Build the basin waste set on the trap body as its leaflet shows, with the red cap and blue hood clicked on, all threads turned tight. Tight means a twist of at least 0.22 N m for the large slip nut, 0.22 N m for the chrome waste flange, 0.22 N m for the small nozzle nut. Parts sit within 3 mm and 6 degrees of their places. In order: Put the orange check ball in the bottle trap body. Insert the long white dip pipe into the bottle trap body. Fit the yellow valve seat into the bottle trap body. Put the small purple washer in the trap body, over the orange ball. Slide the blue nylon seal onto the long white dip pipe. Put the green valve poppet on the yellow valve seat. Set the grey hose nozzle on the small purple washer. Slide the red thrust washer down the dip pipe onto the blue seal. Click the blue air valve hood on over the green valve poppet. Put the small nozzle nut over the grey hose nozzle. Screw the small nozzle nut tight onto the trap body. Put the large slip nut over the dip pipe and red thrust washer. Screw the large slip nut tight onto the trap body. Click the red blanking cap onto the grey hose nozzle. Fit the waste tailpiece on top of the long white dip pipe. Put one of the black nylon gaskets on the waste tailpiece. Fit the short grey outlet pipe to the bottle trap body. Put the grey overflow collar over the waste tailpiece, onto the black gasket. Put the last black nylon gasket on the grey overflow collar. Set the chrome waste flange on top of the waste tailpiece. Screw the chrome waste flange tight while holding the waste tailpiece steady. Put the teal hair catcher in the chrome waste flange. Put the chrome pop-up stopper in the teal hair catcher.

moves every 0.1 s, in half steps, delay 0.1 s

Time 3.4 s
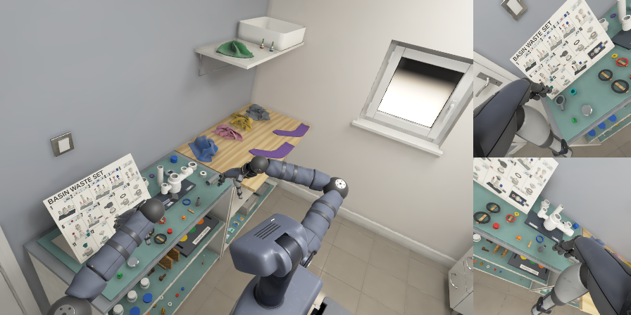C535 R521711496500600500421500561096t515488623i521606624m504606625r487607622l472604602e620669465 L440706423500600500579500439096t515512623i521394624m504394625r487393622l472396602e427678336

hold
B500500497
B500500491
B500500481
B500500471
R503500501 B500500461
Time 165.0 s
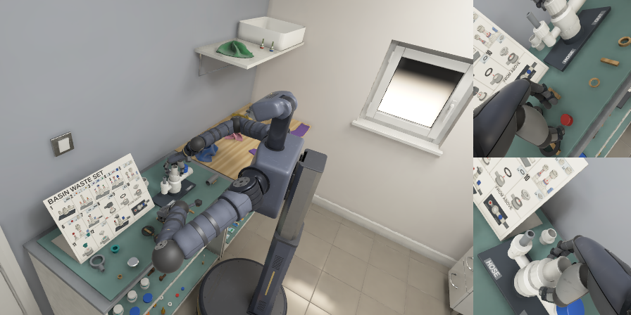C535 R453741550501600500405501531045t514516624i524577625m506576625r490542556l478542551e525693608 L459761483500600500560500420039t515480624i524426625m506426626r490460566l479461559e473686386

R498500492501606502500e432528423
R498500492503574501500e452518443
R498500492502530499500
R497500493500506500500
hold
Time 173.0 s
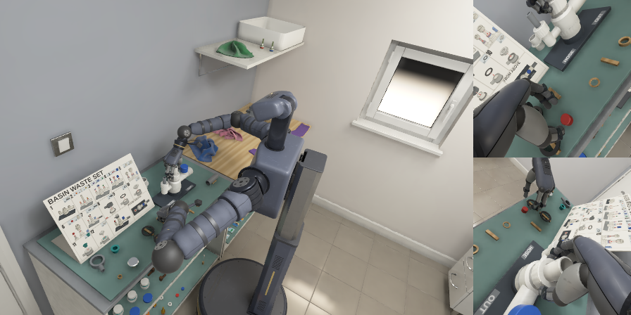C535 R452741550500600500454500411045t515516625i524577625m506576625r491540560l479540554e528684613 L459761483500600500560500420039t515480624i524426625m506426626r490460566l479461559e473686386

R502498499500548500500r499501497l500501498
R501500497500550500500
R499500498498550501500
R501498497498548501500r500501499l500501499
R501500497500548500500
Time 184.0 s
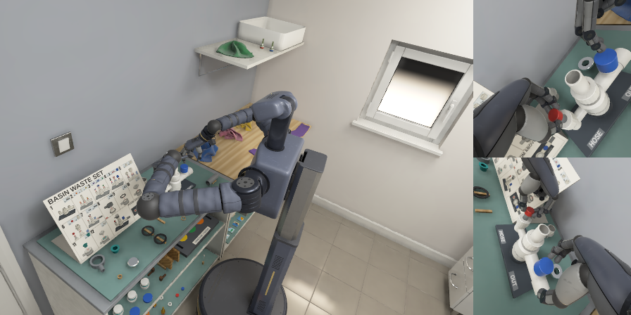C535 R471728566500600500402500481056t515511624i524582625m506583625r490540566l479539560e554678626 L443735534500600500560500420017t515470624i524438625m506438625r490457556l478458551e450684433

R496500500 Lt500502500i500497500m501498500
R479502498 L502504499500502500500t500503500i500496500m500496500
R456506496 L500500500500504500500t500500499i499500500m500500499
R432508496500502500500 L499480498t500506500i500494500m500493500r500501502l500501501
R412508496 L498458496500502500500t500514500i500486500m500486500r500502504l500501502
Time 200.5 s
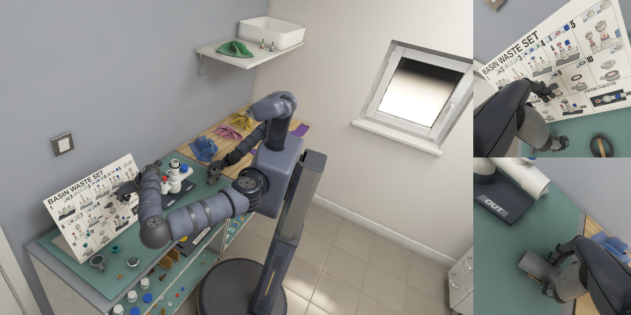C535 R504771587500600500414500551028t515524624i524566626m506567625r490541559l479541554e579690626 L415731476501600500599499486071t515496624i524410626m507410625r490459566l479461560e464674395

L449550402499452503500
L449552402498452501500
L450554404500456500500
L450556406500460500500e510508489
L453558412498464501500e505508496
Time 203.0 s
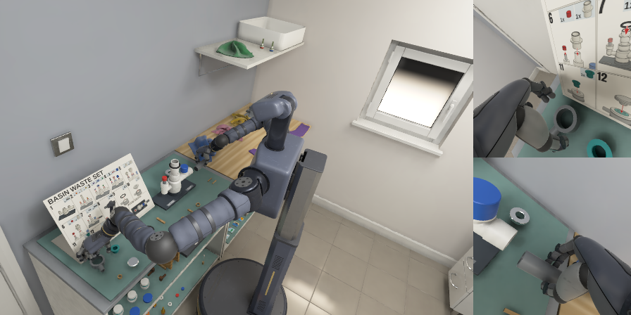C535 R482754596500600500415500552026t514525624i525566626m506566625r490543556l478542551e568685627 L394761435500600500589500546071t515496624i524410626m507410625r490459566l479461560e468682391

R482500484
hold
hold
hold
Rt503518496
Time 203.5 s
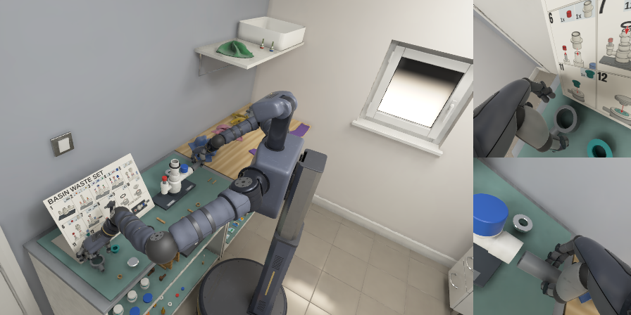C535 R479754594500600500415500552026t514525624i525566626m506566625r490543556l478542551e565686627 L394761435500600500589500546071t515496624i524410626m507410625r490459566l479461560e468682391

R498500496500502500500
R495502494498504501500
R494502492496506502500
R493502490
R492500488e484498499
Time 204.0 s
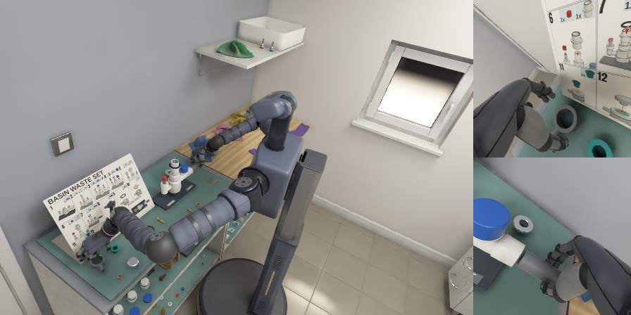C535 R478755592499600498417500555026t515525625i525566626m506566625r490543556l478542551e563687626 L394761435500600500589500546071t515496624i524410626m507410625r490459566l479461560e468682391

R492498486
R493498490
hold
R500500500
R500500500
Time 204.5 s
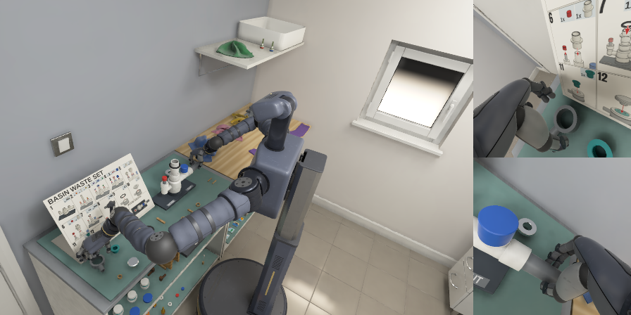C535 R477754590499600498417500555026t515525625i525566626m506566625r490543556l478542551e561687626 L394761435500600500589500546071t515496624i524410626m507410625r490459566l479461560e468682391

hold
R497500493 L499512498
R490500483 L497532499
R485500476t503517495i498491497m499493497 L497544499t500499500i500501499m500501500
R486500478 L498544501
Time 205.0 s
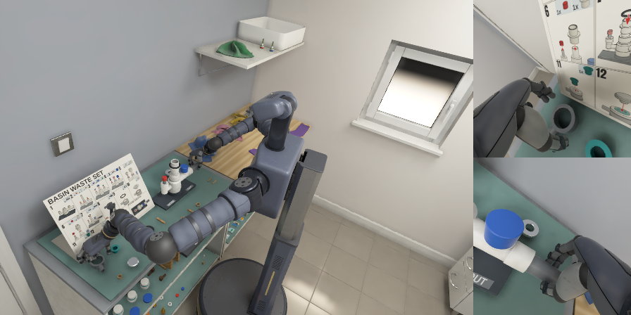C535 R475755587499600498417500555026t515525625i525566626m506566625r490543556l478542551e557689625 L394766435500600500589500546071t515496624i524410626m507410625r490459566l479461560e467685393

R488500483 L500534500t500497500i500499500
R492498486t502516496 L502522499t500492500i500502501m500504500r500500499l500500499
R496498491t501508498i499496499m500497499 L500510500i500510500m500508500r499500500l501500500
R498500495t500501500i500501500m500500501 Lt500488500i500512500m500512500
R498500496500502500500t500499500i500501500m500501500 Lt500490500i500511500m500512500
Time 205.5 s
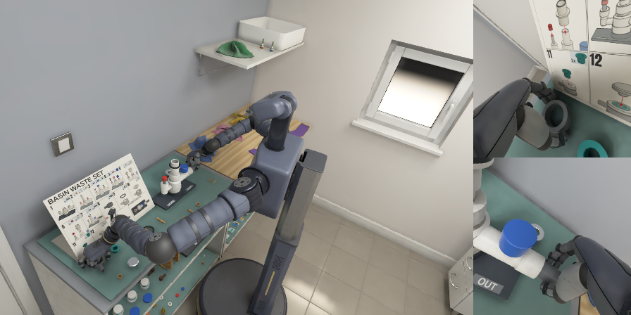C535 R473754584499600498417500555028t514524624i524566626m506567626r490543556l478542551e554690624 L394772435500600500589500546053t515487624i524419625m507419625r490459566l479461560e466687394

Rt501497500i500503500m500503500 Lt500498500i500499500m499500500
R499488498500502500500t501496500i500504500m500504499 L502500499t500493499i499501499m500501499r500500498l500500498
R500470500t501493500i500509500m500508500r500499502l500499501 Lt501487498i499503499m500503498r500500497
R501454506500490500500t500494500i500509500m500508500r500498504l500500503 Li499506500m500506499l501500497
R497446512502472499500t500487500i500514500m500514500r500499503l500499504 Lt501486499i499509500m500509499r500500497
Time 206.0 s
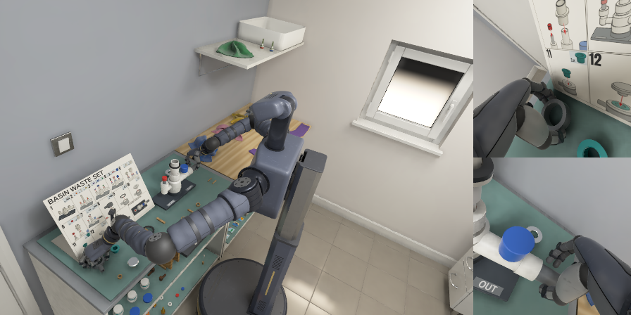C535 R473749584499600499416500554043t515517624i524575626m506575625r490542558l478541552e555688625 L394772435500600500589500546050t515484624i524419625m506419625r490460564l479461558e467687394

R492450521502454499500t500485500i500516500m500516500r500499506 Lr500500497l501500497
R486468533501440497500t500489500r500499505l501498504e542458516 Lt500486498
R479486540499436498500i500506499r500499505e536464512 Lr500500497l500500498
R475500542500438500500r500500502l501499503e523476507 Ll500500498
R475512536501444502500r500500502
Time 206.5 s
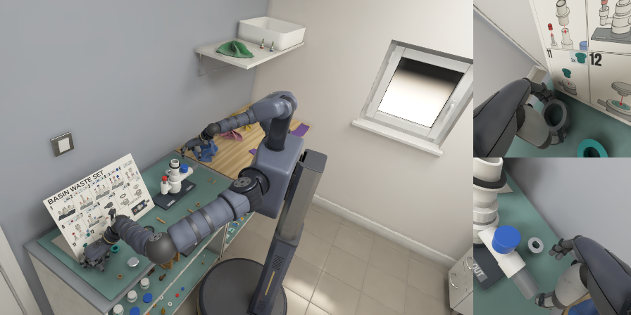C535 R468742592501600500400501504073t515503624i524591625m506591625r490540565l478539558e563678628 L394772435500600500589500546050t515485624i523421626m506420625r490460560l479461554e467687394

R478524528501454502500r500500501l500500502 Lr500499497l500499498
R484522518501468502500
hold
R500502500
R502500499500500500500 Lr500499499l500499499
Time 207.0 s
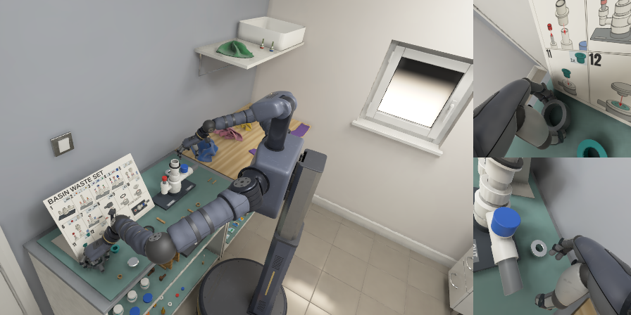C535 R465745596500600500402500480073t515503624i524591625m506591625r490540566l478539560e562678628 L394772435500600500589500546049t515485624i523421626m506421625r490459557l478460552e467687394

hold
hold
R480506494 L500490500r500498499l500499500
R458510484500502500500 L500478500
R434516475500506500500 L498466501500502500500e502480490
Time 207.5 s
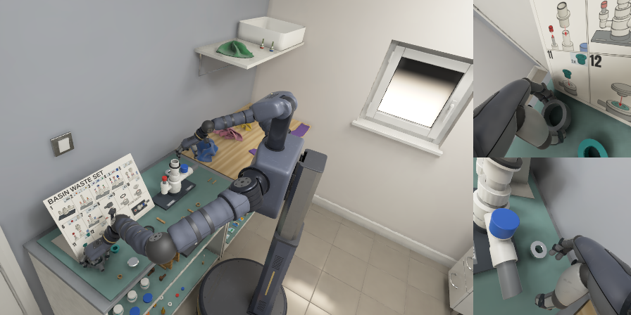C535 R460746595500600500402500481073t515503624i524591625m506591625r490540566l478539560e557680627 L394769435500600500589500546049t515485624i523421626m506421625r490457556l478458551e467686394

R420524470500508500500 L502456505500504500500e500476491
R420532470500508500500 L511444519500508500500
R429536475500508500500 L518436536500512500500
R455540483 L531428558500518500500
R479538492501502502500 L542426578499524498500
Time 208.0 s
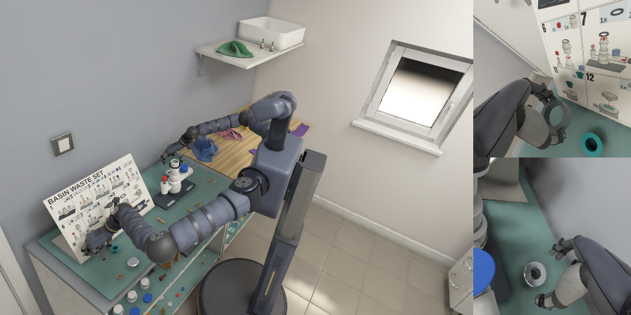C535 R442755588501600500401501487073t515503624i524591625m506591625r490540566l478539560e538686619 L398754443500600500593500537049t515485624i523421626m506421625r490457556l478458551e468680391

R495526498 L549430592499530498500
L549434598500532500500e482482519
Re499494503 L552440599500534500500e482482524
L552444599499536498500e478486528
L553448601501536497500e475490536
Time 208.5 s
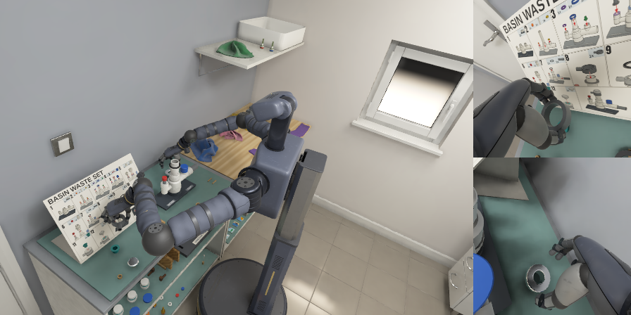C535 R441758588500600500401500487073t515503624i524591625m506591625r490540566l478539560e537687618 L411736469500600499600500507049t515485624i523421626m506421625r490457556l478458551e463676396

L554450603502538499500e473488541
L555452605500538500500e469486552
L555454605500538500500e469486556
L555456605502538499500e470486560
L555458605502538499500e471484566
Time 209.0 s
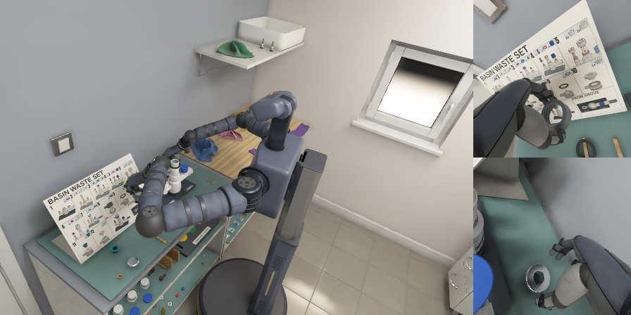C535 R441758588500600500401500487073t515503624i524591625m506591625r490540566l478539560e537687618 L426723498500600500596500472049t515485624i523421626m506421625r490457556l478458551e455672410

L557460606499538498500
L557462606499536498500
L556464608502534499500
L556468608502532499500e484484591
L555472605500530500500e488484594
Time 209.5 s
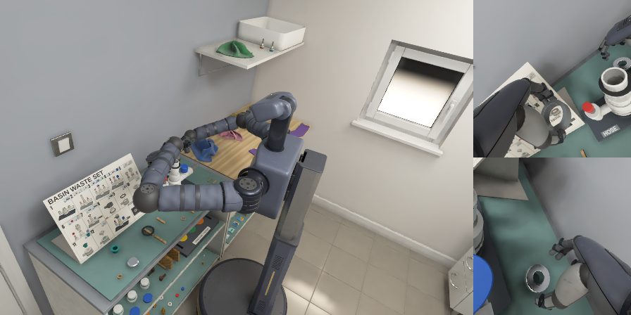C535 R441758588500600500401500487073t515503624i524591625m506591625r490540566l478539560e537687618 L441714528501600499581499442049t515485624i523421626m506421625r490457556l478458551e448669433

L554480599501526502500e497488594
Re500502500 L548490586502520499500e501494579
L536500569502514499500e503500565
L522514543502508499500e503510540
L512522521503504501500t502485498e502512519
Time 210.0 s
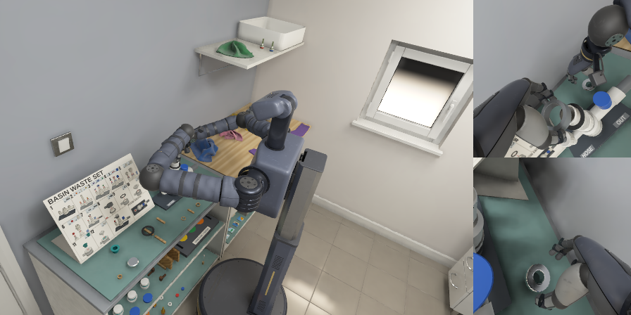C535 R441758588500600500401500487073t515503624i524591625m506591625r490540566l478539560e537687618 L452712549501600499570499429049t515485624i523421626m506421625r490457556l478458551e448667453

L505518506500502500500
hold
hold
hold
L499504498
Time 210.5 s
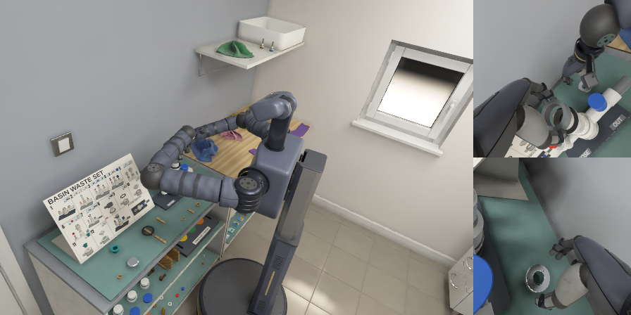C535 R441758588500600500401500487073t515503624i524591625m506591625r490540566l478539560e537687618 L453714550501600499569499428049t515485624i523421626m506421625r490457556l478458551e449668454

L498508496
R500500500 L499510498
L500510500
L500512500
L500512500
